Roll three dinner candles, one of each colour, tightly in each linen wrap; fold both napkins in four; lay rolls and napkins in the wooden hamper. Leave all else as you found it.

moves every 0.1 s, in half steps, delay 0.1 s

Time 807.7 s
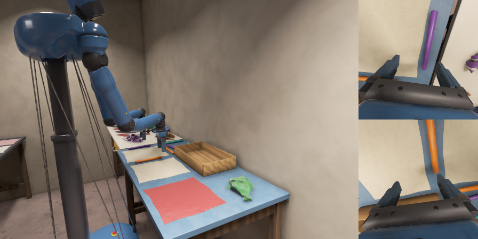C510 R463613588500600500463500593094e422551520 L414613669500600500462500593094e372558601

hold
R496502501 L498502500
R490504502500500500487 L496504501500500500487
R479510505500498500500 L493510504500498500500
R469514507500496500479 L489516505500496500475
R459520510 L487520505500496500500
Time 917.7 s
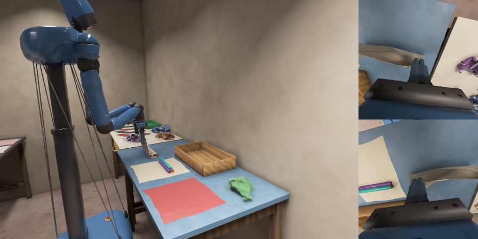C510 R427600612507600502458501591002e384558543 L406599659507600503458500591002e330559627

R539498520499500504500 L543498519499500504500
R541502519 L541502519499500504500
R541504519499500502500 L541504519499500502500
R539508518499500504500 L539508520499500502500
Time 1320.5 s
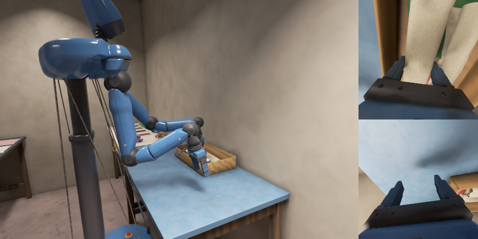C510 R523611483522597509457501590080e436585481 L522624580489599496590511542065e448564582

L514520505504500489500
L512518506506500488500
L509512504504500491500
L507506503
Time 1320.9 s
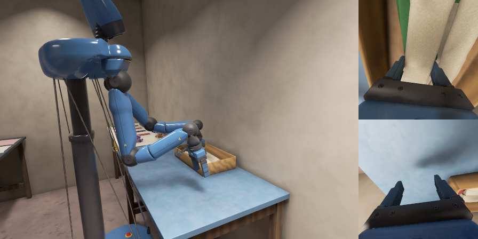C510 R523611483522597509457501590080e436585481 L525629581499600500591501542065e447565581

L504502501501500498500
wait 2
L498498500
hold
L500500500
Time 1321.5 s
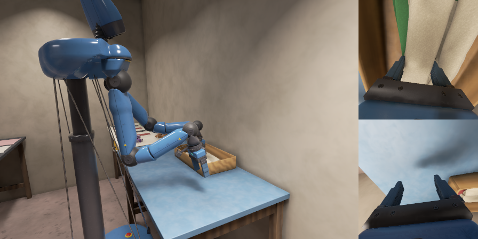C510 R523611483522597509457501590080e436585481 L526630582500600501591500542065e446566581

L500502500
L500502500
L498504500
L500504500
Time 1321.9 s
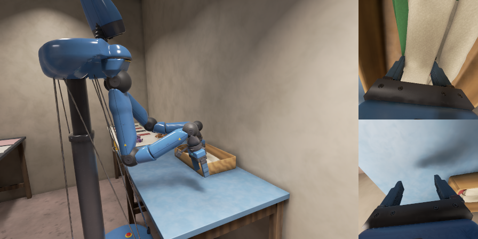C510 R523611483522597509457501590080e436585481 L526631582500600501591500542065e446565581

L500504500
L500502500
L498504500
L498504500
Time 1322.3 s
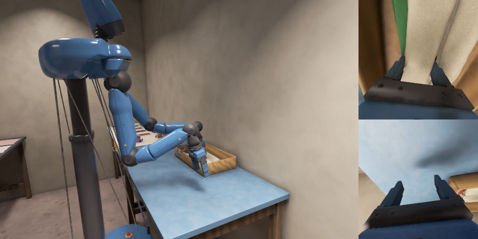C510 R523611483522597509457501590080e436585481 L526631582500600501591499542065e446565581

L498504500
hold
L500502500
hold
hold
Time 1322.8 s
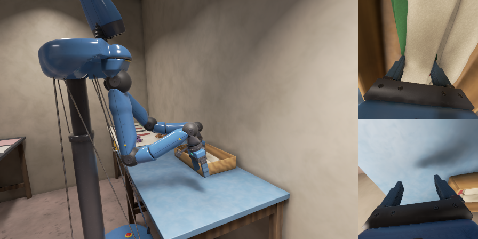C510 R523611483522597509457501590080e436585481 L526632582500600501591500542065e446565581

hold
L500502500500500500505
hold
hold
hold
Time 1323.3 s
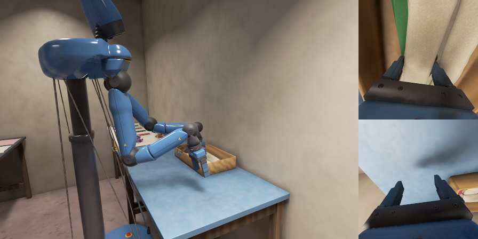C510 R523611483522597509457501590080e436585481 L526632582500600501591500542070e447565581

L500498500500500500505
hold
hold
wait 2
L500494500
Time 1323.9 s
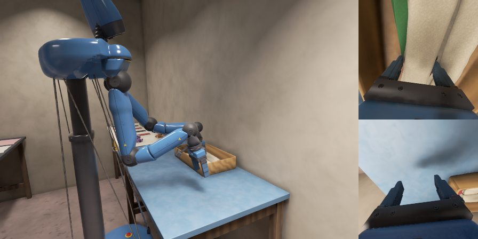C510 R523611483522597509457501590080e436585481 L526632582500600501591500542075e447565581

L500486500
L498476500
L498466500
L498456500
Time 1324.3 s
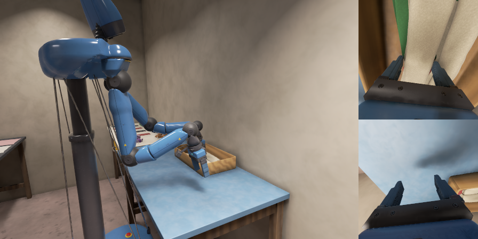C510 R523611483522597509457501590080e436585481 L526629582500600501591500542075e446566581

L499452502
L496454507500500498500
L491458514499500496503
L485466524501500494500
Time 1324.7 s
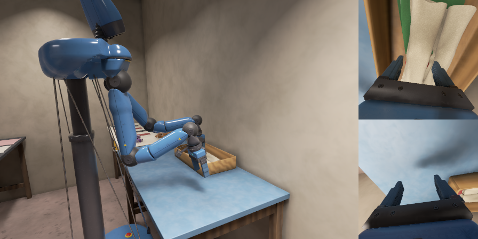C510 R523611483522597509457501590080e436585481 L526619582501600501591499542075e445566582

L483470531504500493505
L477472534504500493500
L478472536504500491507
L478476538504500491500
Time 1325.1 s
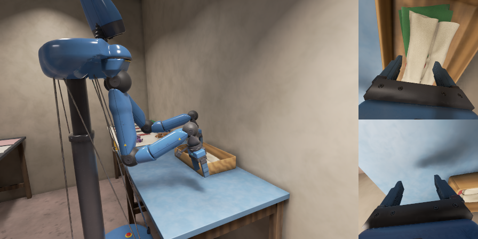C510 R523611483522597509457501590080e436585481 L522612589507600502590493542080e440570584

L477480540503500493500
L477484540503500493500
L477490542503500495503
L477494544501500498500
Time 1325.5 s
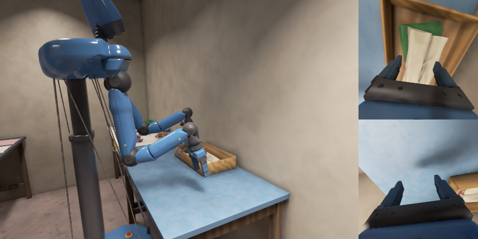C510 R523611483522597509457501590080e436585481 L517608597513599505590486542082e433574586

L478496546
L476496545502500500500
L476498545501500498503
L476498545
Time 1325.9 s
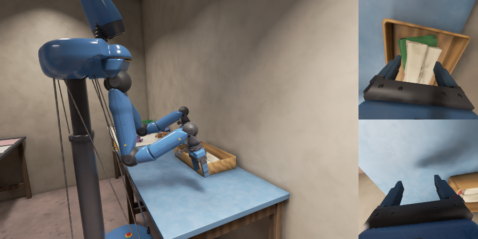C510 R523611483522597509457501590080e436585481 L512607607515599506590484542085e429576589

L477496544
L479498540502500500500
L481498535
L487498526
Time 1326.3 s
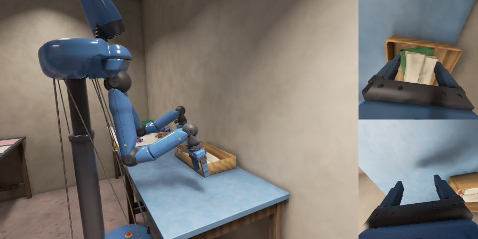C510 R523611483522597509457501590080e436585481 L507606617516599506589483542088e426577592

L493498514500500498503
L497500507
hold
hold
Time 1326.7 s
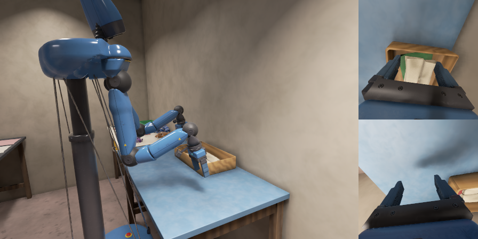C510 R523611483522597509457501590080e436585481 L505606621517598506589482542088e425578593

hold
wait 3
L492498502500498500500
L485498506
L476500512500496498500
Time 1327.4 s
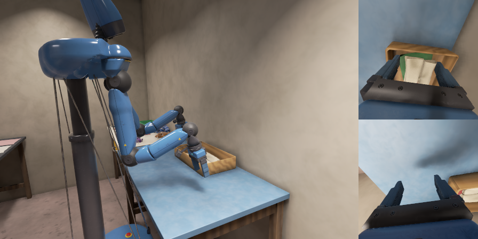C510 R523611483522597509457501590080e436585481 L504606621517598506589482542091e424578593

L467500516501494498500
L457500520501492496500
L450500524499490496500
L448500524499490496500
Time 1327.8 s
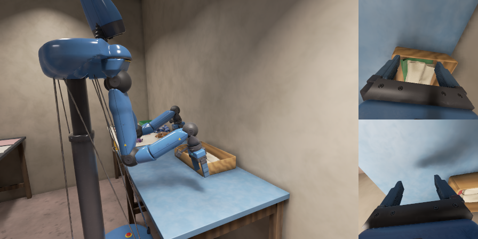C510 R523611483522597509457501590080e436585481 L497606624518598507587480546091e418580593

L450500524499492496500
L450500524500492498500
L448500524501490498500
L448500524501490496500
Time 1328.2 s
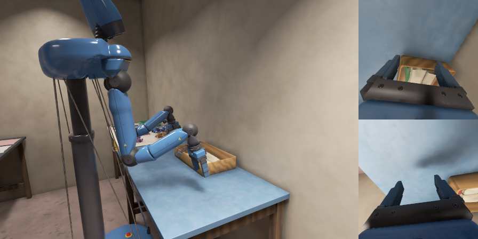C510 R523611483522597509457501590080e436585481 L486606630521597508583478552091e410583592

L450498524499492496500
L456498521500492498500
L463500519500494498500
L475500514500496498500
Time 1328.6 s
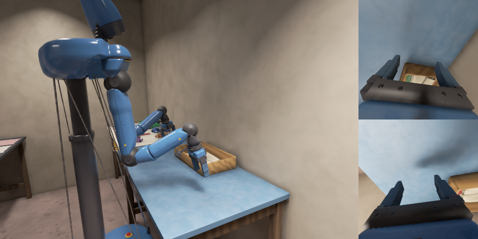C510 R523611483522597509457501590080e436585481 L475606635523597509578476557091e402584590

L483500508502496500500
L492500502
L498500500500500500500
hold
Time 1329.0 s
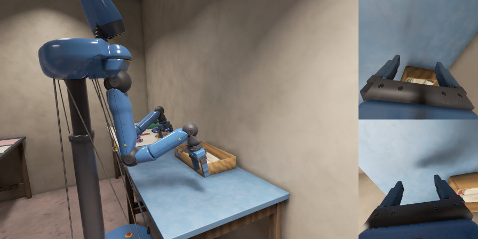C510 R523611483522597509457501590080e436585481 L471606637524597510577475559091e399585589

hold
hold
hold
hold
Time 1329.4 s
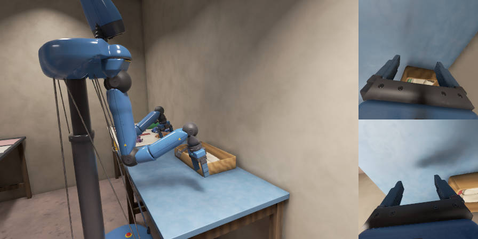C510 R523611483522597509457501590080e436585481 L471606637524597510577475559091e400585589

hold
hold
hold
hold
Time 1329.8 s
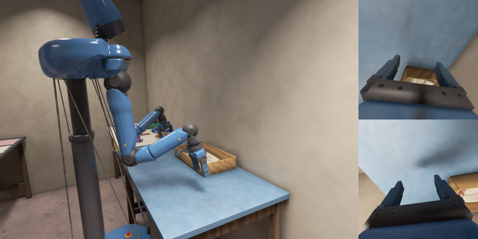C510 R523611483522597509457501590080e436585481 L471606637524597510577475559091e400585589

done
